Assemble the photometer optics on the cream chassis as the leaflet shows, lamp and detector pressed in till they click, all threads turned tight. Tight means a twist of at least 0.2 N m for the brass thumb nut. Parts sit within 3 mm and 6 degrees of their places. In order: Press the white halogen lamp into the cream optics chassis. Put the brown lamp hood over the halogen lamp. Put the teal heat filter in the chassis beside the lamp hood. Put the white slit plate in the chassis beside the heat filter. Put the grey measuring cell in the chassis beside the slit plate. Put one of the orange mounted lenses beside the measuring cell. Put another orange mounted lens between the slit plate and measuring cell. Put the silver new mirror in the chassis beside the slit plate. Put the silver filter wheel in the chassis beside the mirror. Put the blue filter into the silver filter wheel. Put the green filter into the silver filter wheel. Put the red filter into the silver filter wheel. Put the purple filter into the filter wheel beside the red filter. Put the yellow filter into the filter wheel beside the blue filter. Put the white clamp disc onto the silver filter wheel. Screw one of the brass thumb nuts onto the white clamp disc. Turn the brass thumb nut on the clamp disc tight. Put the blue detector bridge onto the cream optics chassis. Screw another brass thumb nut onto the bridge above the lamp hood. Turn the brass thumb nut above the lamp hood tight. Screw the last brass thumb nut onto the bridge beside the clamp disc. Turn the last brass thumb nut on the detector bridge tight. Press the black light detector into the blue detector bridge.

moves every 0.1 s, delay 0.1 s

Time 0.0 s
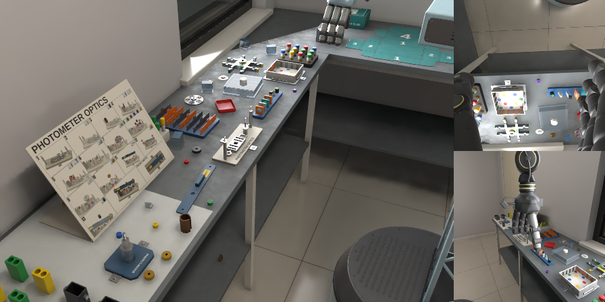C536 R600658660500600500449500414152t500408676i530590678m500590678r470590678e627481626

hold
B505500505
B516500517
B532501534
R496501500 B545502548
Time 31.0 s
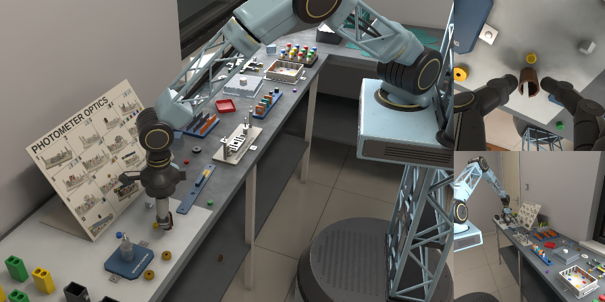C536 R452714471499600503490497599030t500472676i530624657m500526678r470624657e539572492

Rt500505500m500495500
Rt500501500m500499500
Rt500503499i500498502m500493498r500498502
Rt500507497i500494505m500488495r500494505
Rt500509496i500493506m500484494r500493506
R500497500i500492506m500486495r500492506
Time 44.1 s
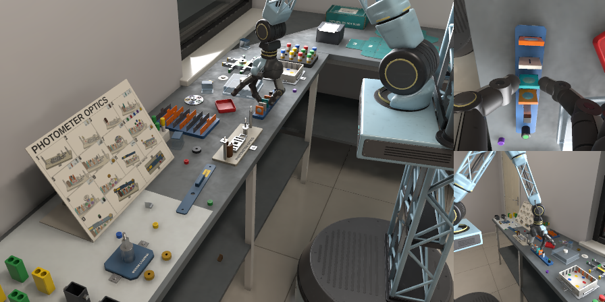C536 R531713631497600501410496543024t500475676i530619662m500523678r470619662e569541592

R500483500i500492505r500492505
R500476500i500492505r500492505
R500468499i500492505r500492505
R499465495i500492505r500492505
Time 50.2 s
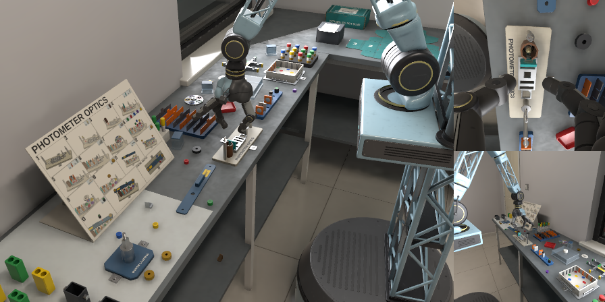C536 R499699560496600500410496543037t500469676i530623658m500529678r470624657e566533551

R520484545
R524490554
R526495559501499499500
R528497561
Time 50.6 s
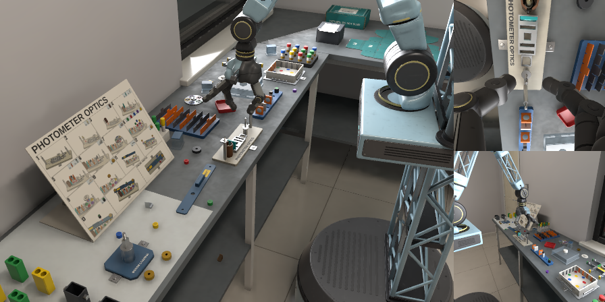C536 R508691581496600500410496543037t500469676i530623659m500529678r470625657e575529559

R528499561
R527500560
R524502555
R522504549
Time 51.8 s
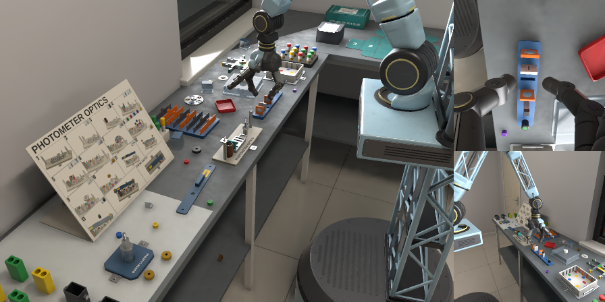C536 R528704625497600502409496542037t500468676i530623659m500529678r470625657e575535584

hold
R499507499
R498515499500501500500
R498519499
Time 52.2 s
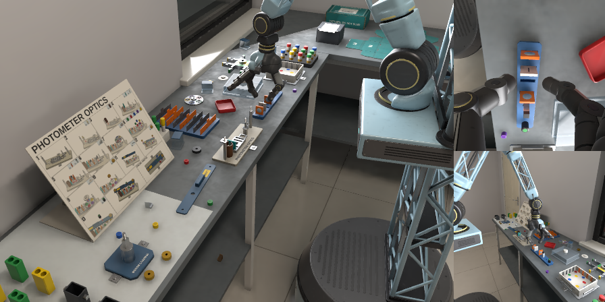C536 R528706624497600502409496542037t500468676i530623659m500529678r470625657e574535585

R499517500
R501514499
R500510500
R500505500
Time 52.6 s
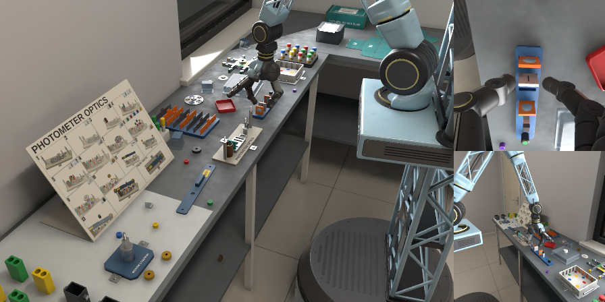C536 R527712624497600502410496543037t500468676i530623659m500529678r470625657e569540589

hold
R500500500
hold
Rt500502500i500502498m500497500
Rt500505500m500494500
Rt500505500
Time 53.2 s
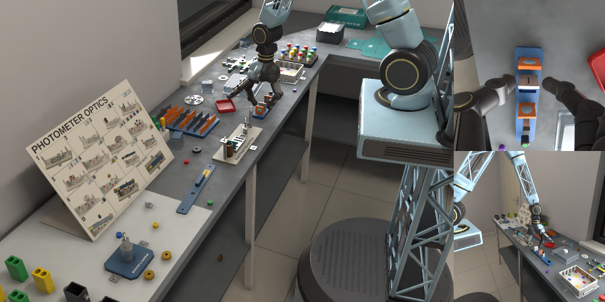C536 R527714624497600502410496543035t500469676i530623659m500528678r470625657e568540589

Rt500505500m500494500
Rt500505500m500494500
Rt500502499m500496498
Rt500506498i500500499m500490496r500497502
Rt500510496i500496503m500484493r500493506
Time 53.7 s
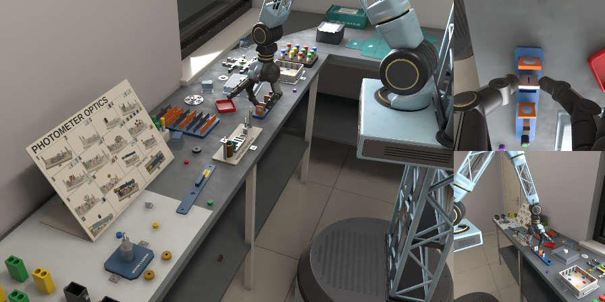C536 R527713624497600502410496543026t500473676i530622659m500523679r470625657e568540589

R500499500t500512496i500493506m500483494r500493506
R500495500t500512496i500494505m500483494r500492506
R500491500i500495503r500492506
R500487500i500495503r500492506
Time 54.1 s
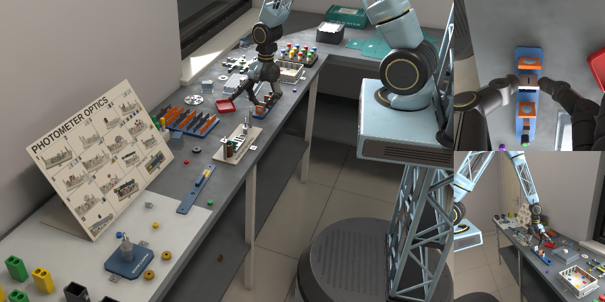C536 R527713624497600502410496543024t500474676i530614666m500522678r470617663e568540589

R500484500r500492505
R500478500i500501499r500492505
R500472499r500493504e515486481
R499467497r500493504
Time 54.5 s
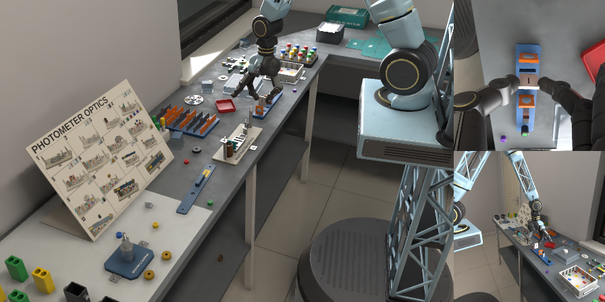C536 R527706624497600502410496543024t500474676i530603673m500522678r470607670e573536585

R497466493
R494469487r500495502
R491474479
R486480467r500496501
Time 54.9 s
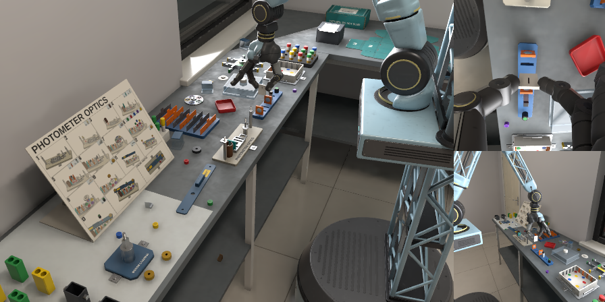C536 R526692621496600502410496543024t500474676i530603674m500522678r470600674e581530576

R482485458r500496502
R478490450
R476495445
R477498446
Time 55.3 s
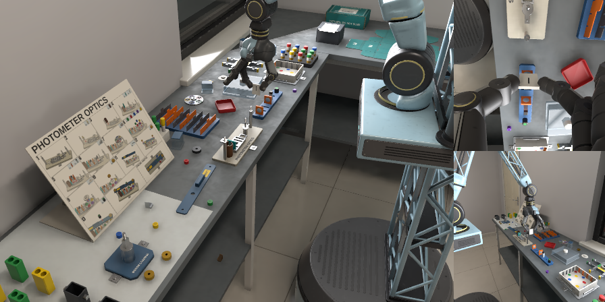C536 R519685605497600502410496543024t500474676i530603674m500522678r470595676e584526566

R479500451
R482503459499499501500
R485508466
R489516473
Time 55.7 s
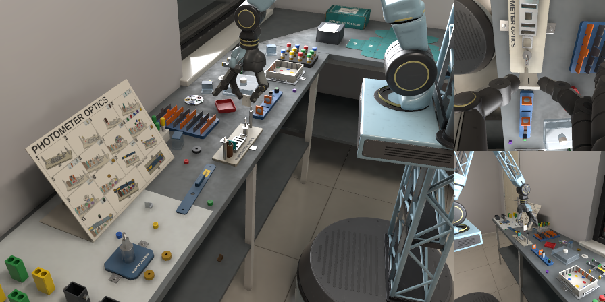C536 R510685584497600502410496542024t500474676i530603674m500522678r470594677e581526558

R491523477
R493530483
R495533489
R497530494
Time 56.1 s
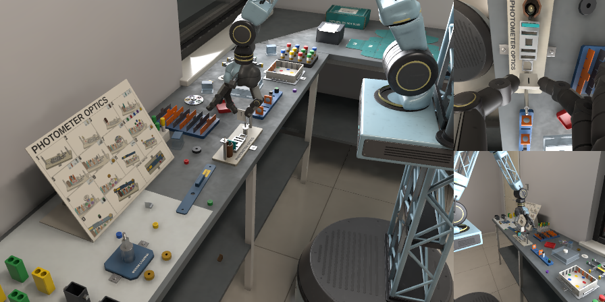C536 R506694574496600502409496542024t500474676i530602674m500522678r470594677e572530556

R499524497
R500518499
R500514500
R500507500
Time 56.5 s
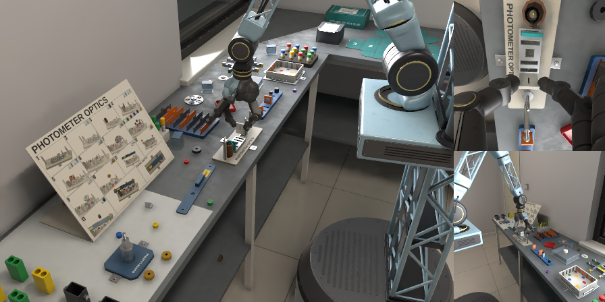C536 R505705572496600502409496542024t500474676i530602674m500522678r470594677e563535557

hold
hold
R500500500
hold
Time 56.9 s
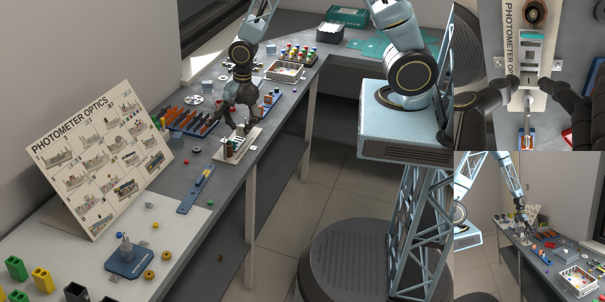C536 R505707572496600502409496542024t500474676i530602674m500522678r470594677e561536558

R500501500
R499502501500500499500
R499503501500501498500
R499504500
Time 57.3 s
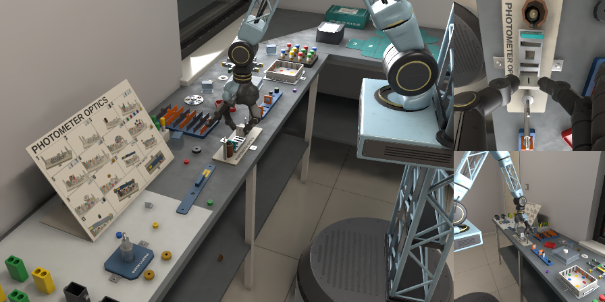C536 R505707572496600501409496542024t500474676i530602674m500522678r470594677e561537558

R500504500
R500504500
R500504500
R500505500
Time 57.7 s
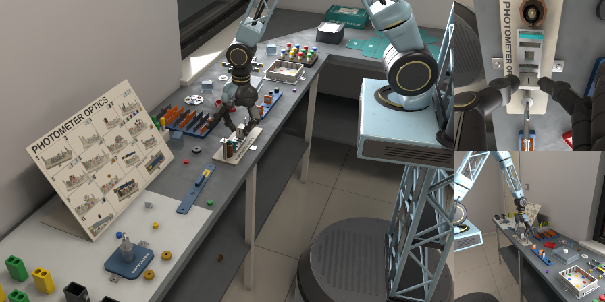C536 R505709572498600502410497543024t500474676i530602674m500522678r470594677e559538558

R500505500
R500504500
R500504500
R500504500
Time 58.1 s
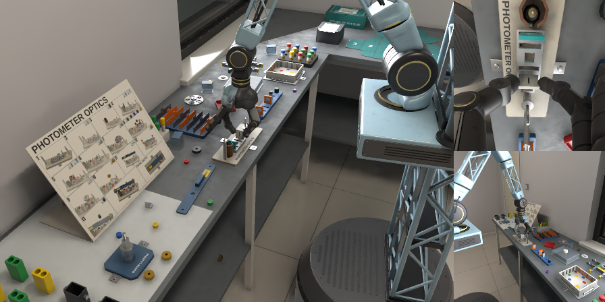C536 R505711572498600501410498543024t500474676i530602674m500522678r470594677e557539558

hold
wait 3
Rt500506498i500503498m500491497
Rt500499500i500501500m500499500
Rm500501500
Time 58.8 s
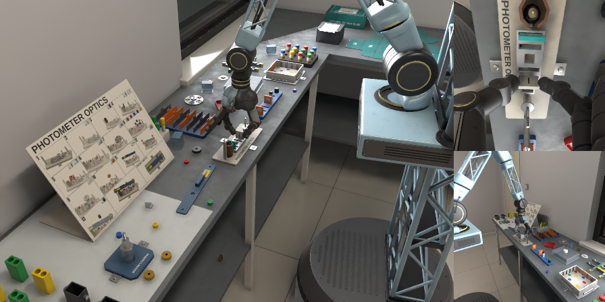C536 R505712572498600502410497543024t500474676i530602674m500522678r470594677e556540558

Rt500499500
Rm500501500
Rt500499500m500501500r500502499
Rt500496500i500504498m500504500r500506497
Rt500496500
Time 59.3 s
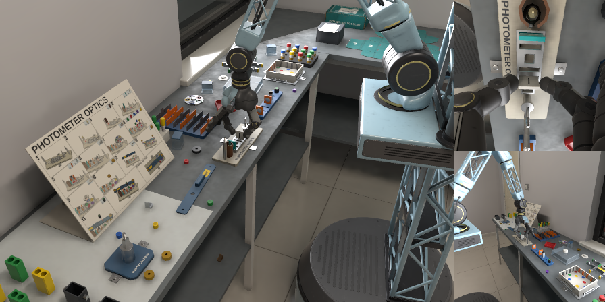C536 R505712572498600502410497543029t500472676i530603673m500525678r470595677e556540558

Rt500498500i500506496r500508496
Ri500511492r500515491
R500497500i500510493r500516490
R500492500i500514489r500516489
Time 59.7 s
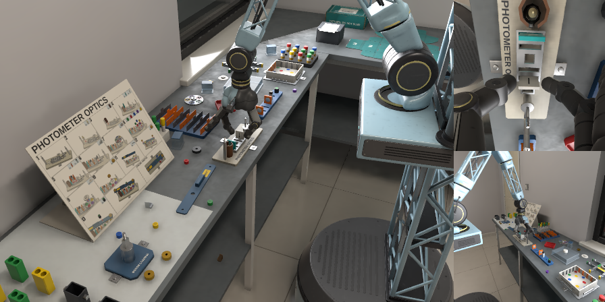C536 R505712572498600502410497543035t500469676i530608671m500528678r470605671e556540558

R500486500r500512491
R500480500i500509493r500508493
R501475503t500503500i500508493m500497500r500505495
R503472507t500505500m500495500r500503497
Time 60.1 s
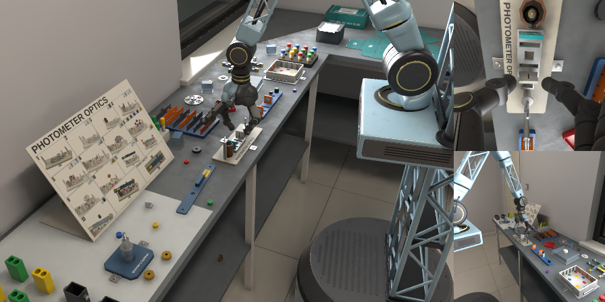C536 R505707572498600502410497543035t500469676i530618663m500528678r470622660e561537557

R506472514
R510475522t500505500m500495500
R515479533500500500500t500502500m500498500
R520484543501500501500t500505499i500497503m500492498r500497503
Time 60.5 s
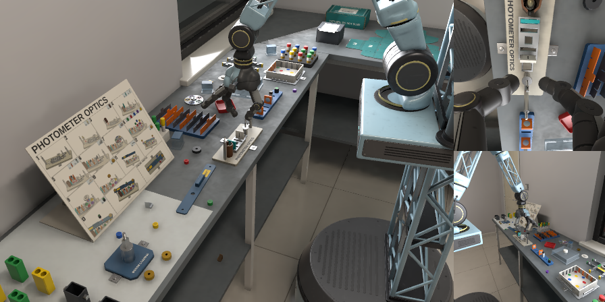C536 R506697576497600502410497543027t500473676i530624657m500524678r470624657e571531558

R523490551501500502500t500502500i500500499m500499500r500501500
R525495555501500502500t500504499i500499501m500495498r500499501
R526498558501500502500t500500501i500501499m500502501r500501499
R527499559501500502500i500504496
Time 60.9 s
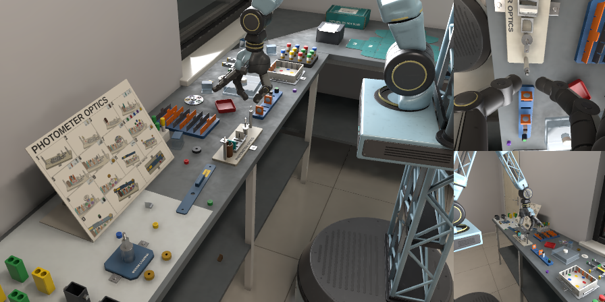C536 R516691598495600502410494543018t500477675i530622660m500519677r470624657e580528566

R528500558501500502500i500503497
R527500558502499502500i500503497
R525501555
R523502550502500501500i500504496m500501500
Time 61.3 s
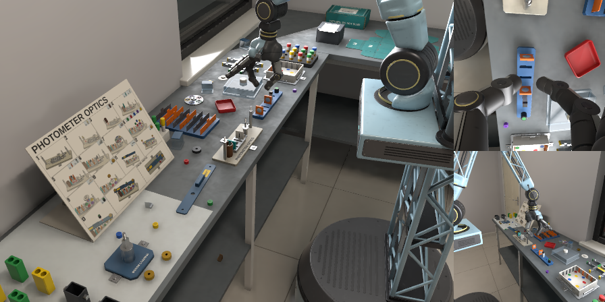C536 R528691623492600503410491542020t500477676i530622659m500520678r470624657e585528576

R519507542
R516512534501500502500
R511518524
R508522515
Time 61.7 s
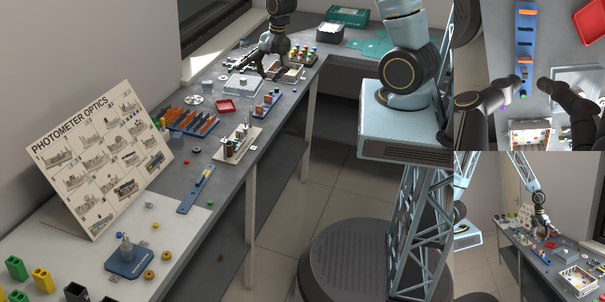C536 R535692639490599505410489542021t500477676i530622659m500521678r470625657e587531587

R504521508
R502517504
R501510501
R500504500
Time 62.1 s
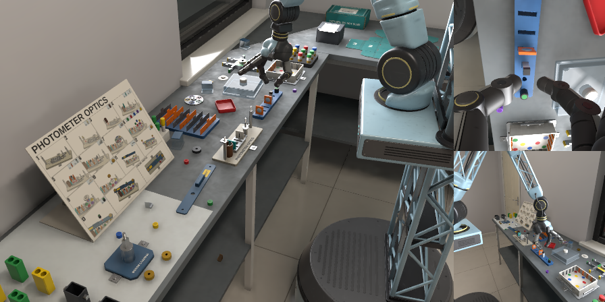C536 R538701646489599505410488541021t500477676i530622659m500521678r470625657e585535595

hold
hold
R499508499
R498516498501501501500
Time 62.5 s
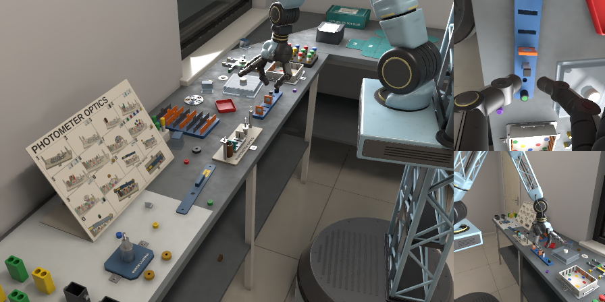C536 R538703646489599505410488541021t500477676i530622659m500521678r470625657e584535596

R499520498
R500517499
R500514499
R499510500
